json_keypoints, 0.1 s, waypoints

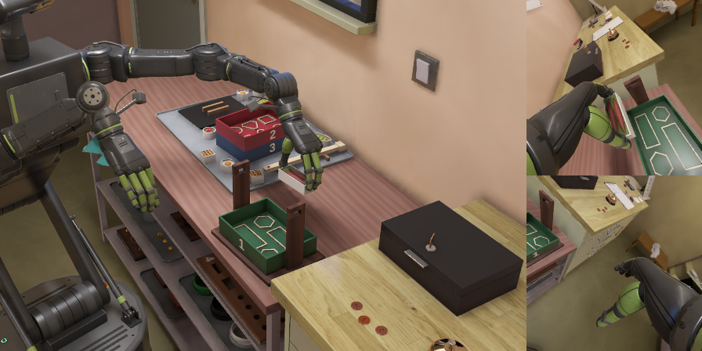R 558 -28 275, 0 0 -100, 100 0 0, 96, tips 15 -12 123, 21 106 124, 4 106 125, -13 107 122, -28 104 102. L 686 344 210, 5 -15 -99, -99 9 -6, 94, tips 15 8 124, 24 -102 125, 5 -101 126, -11 -43 56, -22 -42 51. Base. Camera 1635 -707 1108, -60 59 -54, 70 71 0
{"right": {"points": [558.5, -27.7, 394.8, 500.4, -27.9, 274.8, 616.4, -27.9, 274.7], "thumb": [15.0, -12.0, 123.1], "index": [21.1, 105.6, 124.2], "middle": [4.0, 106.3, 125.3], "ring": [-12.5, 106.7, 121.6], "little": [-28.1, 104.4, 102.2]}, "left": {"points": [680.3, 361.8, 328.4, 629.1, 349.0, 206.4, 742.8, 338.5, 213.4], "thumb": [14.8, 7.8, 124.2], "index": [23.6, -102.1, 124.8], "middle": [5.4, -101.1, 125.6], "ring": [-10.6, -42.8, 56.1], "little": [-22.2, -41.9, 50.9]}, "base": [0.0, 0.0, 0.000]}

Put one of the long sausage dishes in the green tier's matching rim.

{"right": {"points": [558.9, -28.3, 394.6, 500.8, -28.4, 274.7, 616.8, -28.4, 274.5]}, "left": {"points": [680.8, 362.4, 328.5, 636.9, 347.5, 207.2, 735.7, 339.4, 213.1], "thumb": [14.7, -7.9, 127.0], "index": [23.0, -93.5, 126.7], "middle": [4.9, -92.4, 125.4], "ring": [-10.8, -43.1, 56.0], "little": [-21.6, -41.1, 51.3]}, "base": [-30.8, 20.8, -0.075]}
